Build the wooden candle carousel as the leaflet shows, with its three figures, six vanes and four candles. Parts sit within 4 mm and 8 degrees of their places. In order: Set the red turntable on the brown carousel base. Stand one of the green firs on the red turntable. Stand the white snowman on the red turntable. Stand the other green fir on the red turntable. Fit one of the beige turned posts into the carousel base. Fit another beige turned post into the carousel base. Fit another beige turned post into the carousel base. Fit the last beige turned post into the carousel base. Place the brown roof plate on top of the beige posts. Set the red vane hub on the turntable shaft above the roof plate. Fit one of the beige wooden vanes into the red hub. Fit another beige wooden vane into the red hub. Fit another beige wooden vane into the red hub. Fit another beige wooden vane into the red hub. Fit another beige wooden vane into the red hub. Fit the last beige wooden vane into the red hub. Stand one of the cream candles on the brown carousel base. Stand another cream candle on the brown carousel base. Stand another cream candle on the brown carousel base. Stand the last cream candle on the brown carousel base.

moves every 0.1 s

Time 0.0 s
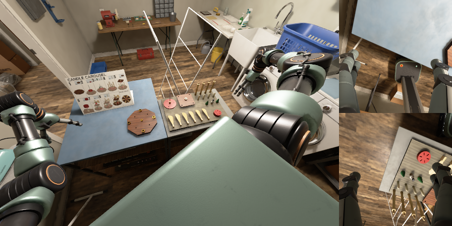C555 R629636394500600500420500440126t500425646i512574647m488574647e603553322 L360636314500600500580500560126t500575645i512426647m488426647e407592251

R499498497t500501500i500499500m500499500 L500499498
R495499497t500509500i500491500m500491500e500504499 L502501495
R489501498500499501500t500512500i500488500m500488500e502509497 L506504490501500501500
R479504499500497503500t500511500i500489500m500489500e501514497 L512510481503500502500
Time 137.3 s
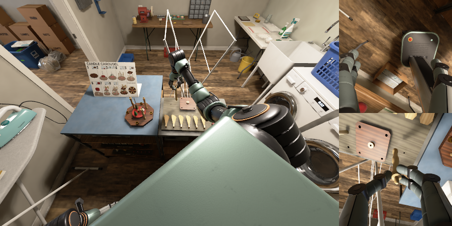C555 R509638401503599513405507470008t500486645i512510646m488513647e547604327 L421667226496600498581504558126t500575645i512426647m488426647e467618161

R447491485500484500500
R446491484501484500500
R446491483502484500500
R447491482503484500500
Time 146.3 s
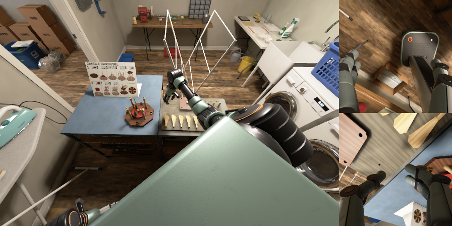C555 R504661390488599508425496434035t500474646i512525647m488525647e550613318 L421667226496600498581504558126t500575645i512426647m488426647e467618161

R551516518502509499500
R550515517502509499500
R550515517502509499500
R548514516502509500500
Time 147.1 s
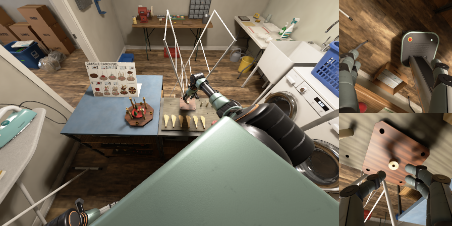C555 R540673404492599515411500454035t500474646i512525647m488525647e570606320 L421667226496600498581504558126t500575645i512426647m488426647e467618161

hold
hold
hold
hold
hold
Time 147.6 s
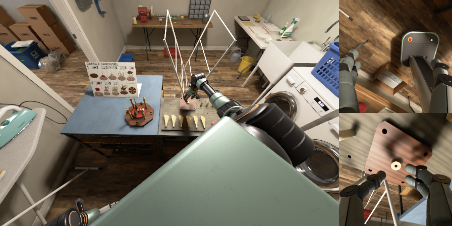C555 R541673404492599515411500454035t500474646i512525647m488525647e570606320 L421667226496600498581504558126t500575645i512426647m488426647e467618161

hold
R499499498
hold
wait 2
R500503499
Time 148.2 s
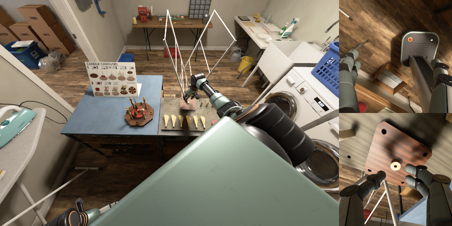C555 R541673404492599515411500454035t500474646i512525647m488525647e570606320 L421667226496600498581504558126t500575645i512426647m488426647e467618162

R499509499
R498516500
R498520501
R498517502
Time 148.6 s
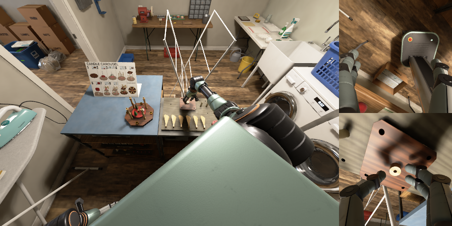C555 R540680404492599515411500454035t500474646i512525647m488525647e566607320 L421667226496600498581504558126t500575645i512426647m488426647e467618162

R499512501
R500505499
hold
hold
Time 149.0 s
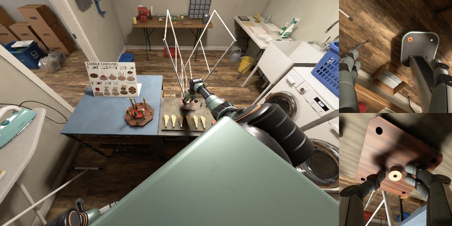C555 R540683405492599515411500454035t500474646i512525647m488525647e564607321 L421667226496600498581504558126t500575645i512426647m488426647e467618161

R500499499t500504500i500496500m500495500
Rt500505500i500495500m500494500
Rt500505500i500495500m500494500
Rt500505500i500495500m500494500
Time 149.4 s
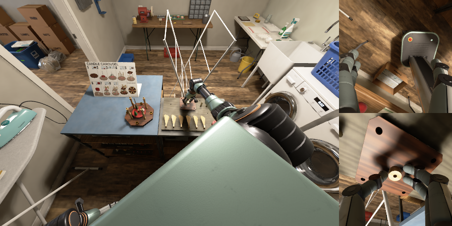C555 R540683405492599515411500454026t500478645i512521647m488520647e564607321 L421667226496600498581504558126t500575645i512426647m488426647e467618162

Rt500505500i500495500m500494500
Rt500505500i500495500m500494500
Rt500499500i500495500m500494500
Ri500495500m500499500
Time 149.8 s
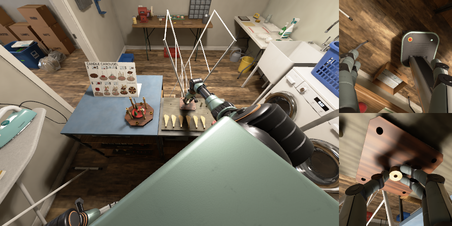C555 R540683405492599515411500454018t500481646i512516647m488515648e564607321 L421667226496600498581504558126t500575645i512426647m488426647e467618161

Ri500495500m500499499
Ri500495500
Ri500494500
Rt500506498i500496498m500494498
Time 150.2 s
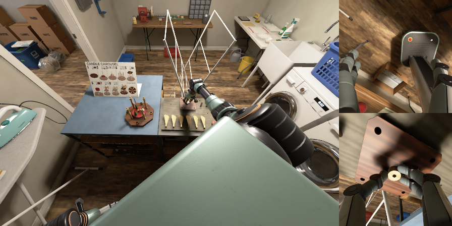C555 R540683405492599515411500454017t500479646i512512647m488514647e564607321 L421667226496600498581504558126t500575645i512426647m488426647e467618162

Rt500513496i500493497m500490497
Rt500517494i500490495m500488496
Rt500511496i500493497m500492497
R500496499
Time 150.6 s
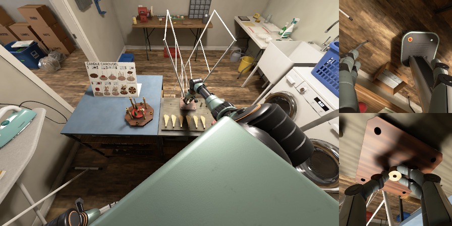C555 R540683405492599515411500454013t500481645i512511646m488512646e564607321 L421667226496600498581504558126t500575645i512426647m488426647e467618161

R500493499
R500488499
R500486499
R500487499
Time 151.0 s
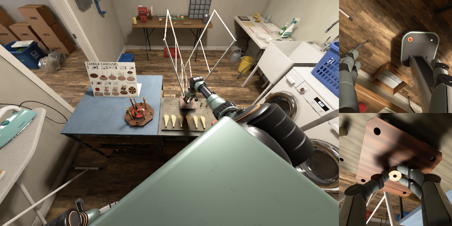C555 R540679405492599515411500454013t500481645i512511646m488512646e566607320 L421667226496600498581504558126t500575645i512426647m488426647e467618161

R500491499t500511496i500492497m500491497
R500495499t500513495i500491496m500490496
Rt500514494i500490495m500489495
hold
hold
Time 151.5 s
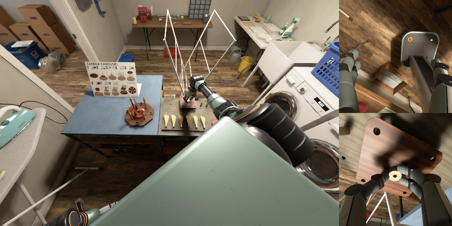C555 R540678405492599515411500454013t500482645i512511646m488512646e566607320 L421667226496600498581504558126t500575645i512426647m488426647e467618161

R494495499i500490496
R486490499499500500500
R473484500
R461478501498500500500
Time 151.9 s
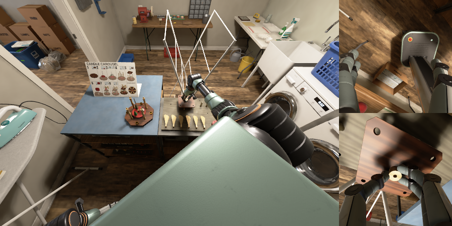C555 R534674405492599514411499454013t500482645i512511646m488512646e562607322 L421667226496600498581504558126t500575645i512426647m488426647e467618161

R455474500498500500500
R452472500498500500500
R452472500498500500500
R451471500
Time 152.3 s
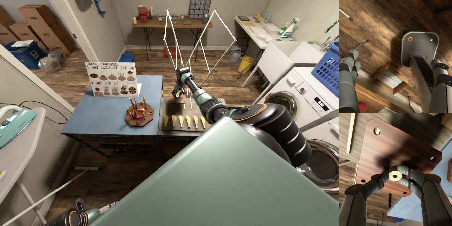C555 R513663406492599511411498454013t500482645i512511646m488512646e548606326 L421667226496600498581504558126t500575645i512426647m488426647e467618161

R452472499499500500500
R452472498499501501500
R452471498
R453471498
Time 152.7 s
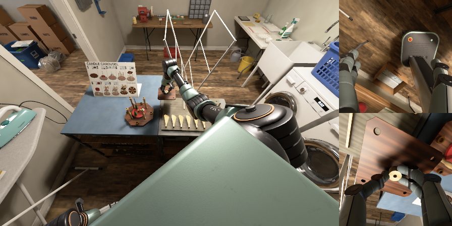C555 R492651406491599510411497455013t500482645i512511646m488512646e532602329 L421667226496600498581504558126t500575645i512426647m488426647e467618161

R453471498501500500500
R452471498
R453472497502501500500
R453473497
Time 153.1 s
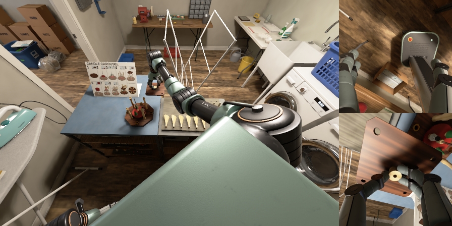C555 R472640406491599511410497456013t500482645i512511646m488512646e516593331 L421667226496600498581504558126t500575645i512426647m488426647e467618161

R460479497502500500500
R468486497503500500500
R482499497
R493507498
